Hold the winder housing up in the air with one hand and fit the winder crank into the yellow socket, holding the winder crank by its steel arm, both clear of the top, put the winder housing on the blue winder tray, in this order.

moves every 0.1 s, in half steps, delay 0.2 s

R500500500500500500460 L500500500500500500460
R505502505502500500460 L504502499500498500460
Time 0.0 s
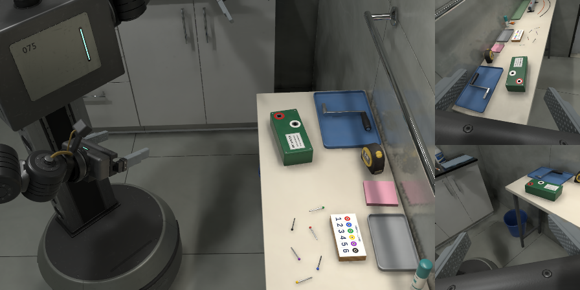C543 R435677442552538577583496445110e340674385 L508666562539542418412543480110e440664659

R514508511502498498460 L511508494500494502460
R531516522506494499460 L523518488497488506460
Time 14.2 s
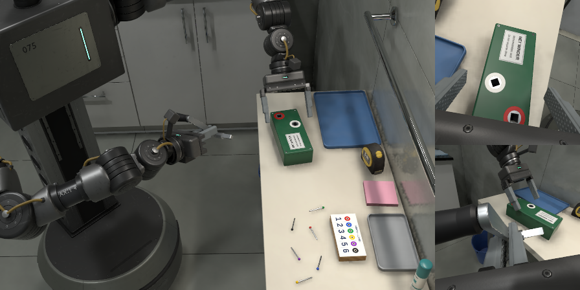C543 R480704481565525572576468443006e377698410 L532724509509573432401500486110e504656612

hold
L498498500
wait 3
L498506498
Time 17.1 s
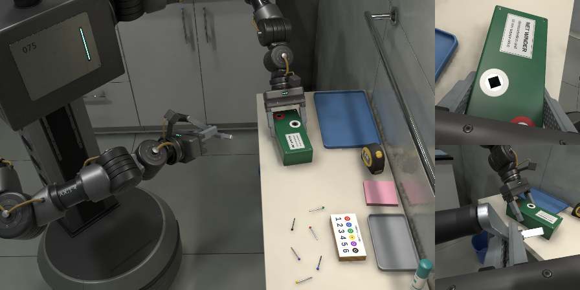C543 R480704481565525572576468443006e377698410 L532736506510573432401500486080e506659607

L491446480496490509500
L485442471495486515500
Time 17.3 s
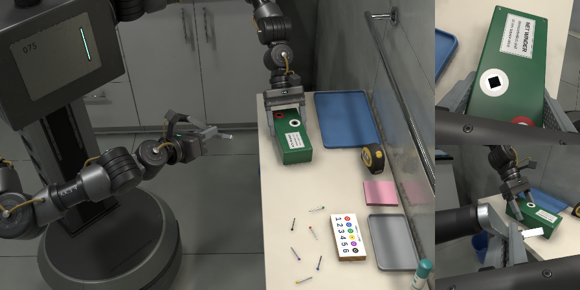C543 R481704481565525572576468443006e377698410 L532734506509574433401499485080e506659608

L481448462494482521500
L480456456493480527500e513486476
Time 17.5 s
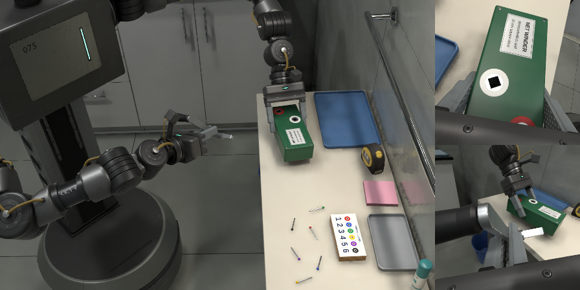C543 R481704481565525572576468443006e377698410 L531729504509574433402496482080e506657607

L476462451493478529500e513484472
L475464449493476529500
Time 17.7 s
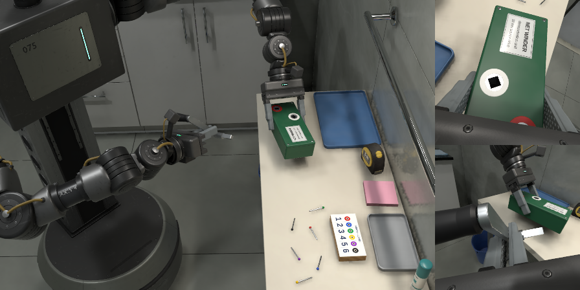C543 R480704481565525572576468443006e377698410 L529723500507573432404486474080e508655604

R498498500500502498500 L475464451491476529500
R498500498496504497500 L476462451491476529500
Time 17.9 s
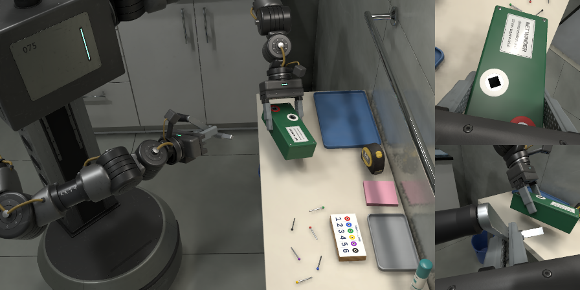C543 R481704481565525572576468443006e377698410 L527720494505572431409475467080e509654600

R497506495493508495500 L476466451493478529500
R498508491487514492500 L477464449492478531500
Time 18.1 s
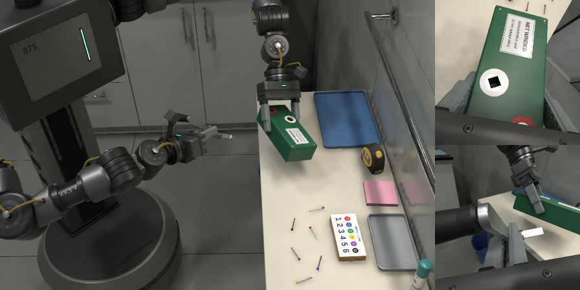C543 R481704480566525571575468442006e377699410 L525717489504571429415465460080e510654597

R499514486484520489500 L475464449490476531500
R499516484480524488500 L476462451491476529500
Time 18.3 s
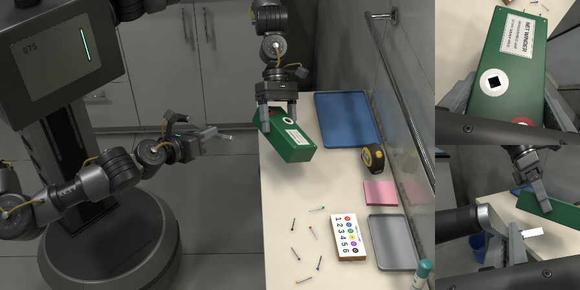C543 R481705480568526568572464441006e375700410 L522714484502570428423455454080e511653594

R499516484478528488500 L475464451493476529500
R499514484478528486500 L476462451493476529500
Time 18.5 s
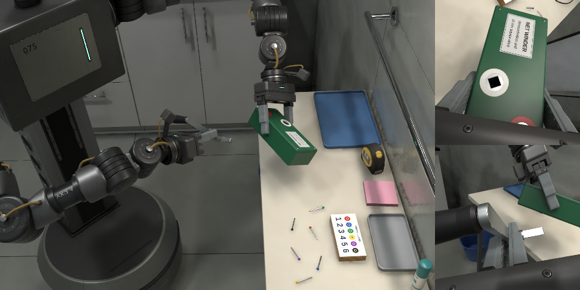C543 R481706479573527563568459439006e374701410 L521711480501568427430448451080e512653592

R501512484478528486500 L476464451493476529500
R506508489476526485500 L477462449491476529500
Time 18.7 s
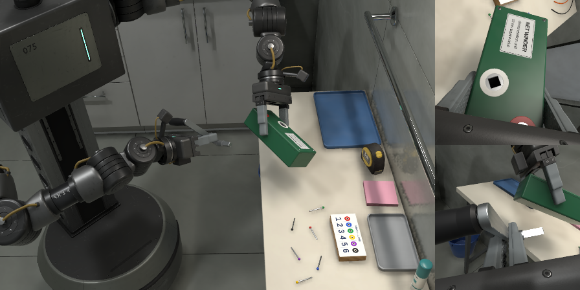C543 R481708477581528551558450436006e371705410 L518707474500566425443438445080e513652586

R513500496476526485500 L476464451493476529500
R518496501477526483500 L476464451493476529500e505486462
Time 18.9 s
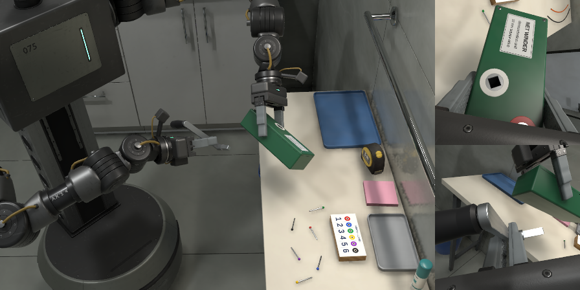C543 R481710475587528541549442435006e370708412 L515704469499565424455432442080e514652583

R519492506477524483500e520506522 L476464451493478529500
R521490508476524485500e544452494 L476462451491478529500
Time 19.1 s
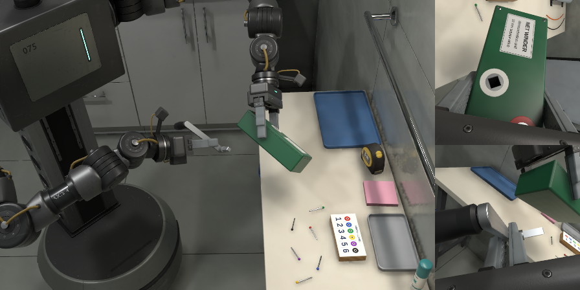C543 R483710474592526531540434436006e371711415 L513701463499563423468426440080e514651578

R520484502480522488500e562410475 L478462451491476529500
R518482493483518491500e559406478 L478464451493476529500
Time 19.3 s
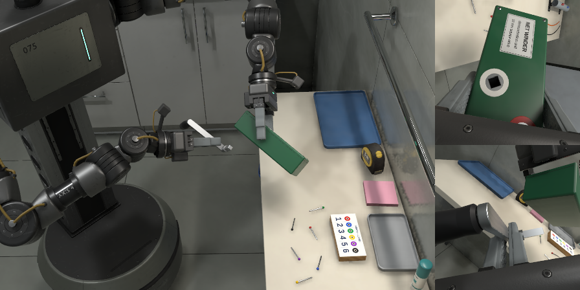C543 R485709475594524523533429438006e372711416 L512698459499562421478423440080e514650576

R514476488487512492500e546420484 L478466453493478527500
R509472485493506495500e529432485 L479468460494480523500
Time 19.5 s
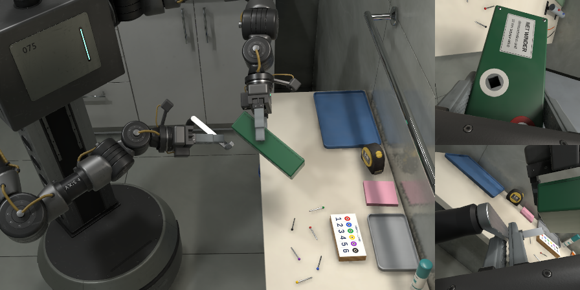C543 R487708475597521514525423442006e378702414 L509695454500560420491420441080e515650572

R505474487e517444485 L483474468494484519500
R502478490e510458488 L488480479495490513500
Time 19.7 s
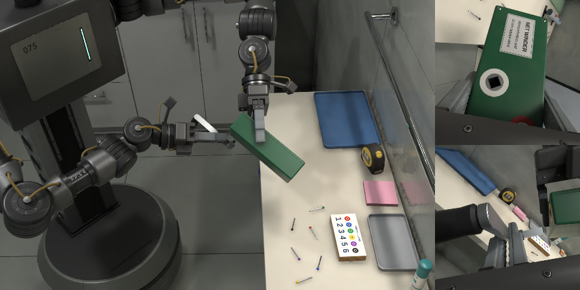C543 R489706474598518508520419445006e384691411 L507692448500558418508419442080e515649566

R501488494e507474493 L494488489497494508500
R500494498e504490499
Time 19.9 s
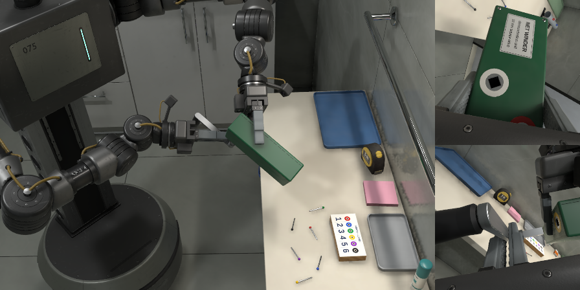C543 R489704472598518507519419445006e384688410 L506690446501557418514419444080e515648565

Re502496500
hold
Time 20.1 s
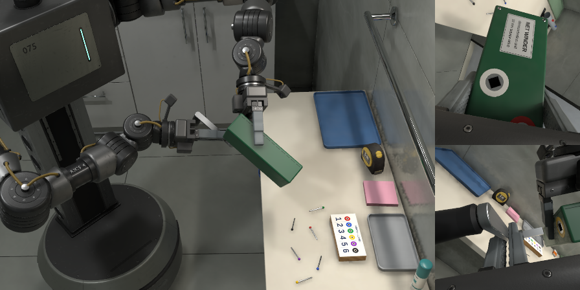C543 R489702472598518507519419445006e385685409 L505689444501556417518419445080e515648563

hold
hold
hold
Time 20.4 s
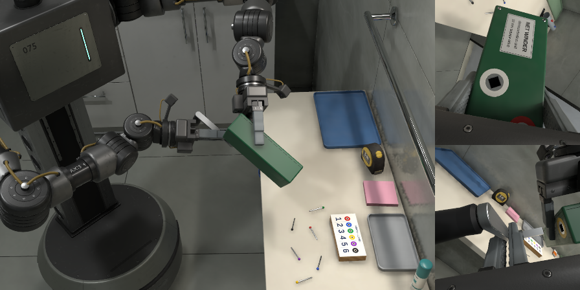C543 R490702471598518507519419445006e385685409 L505689444501556417519419445080e515648563

R496496501
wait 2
R498498502500502500500
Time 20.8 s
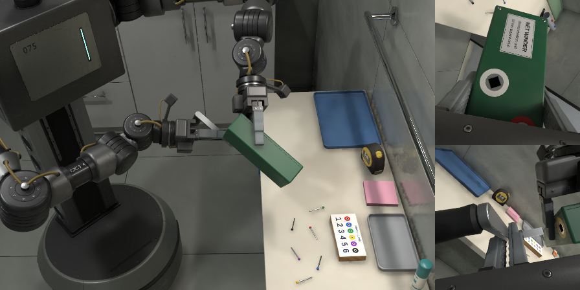C543 R489702472598518508519419445006e385685409 L505689444501556417519419445080e515648563

hold
hold
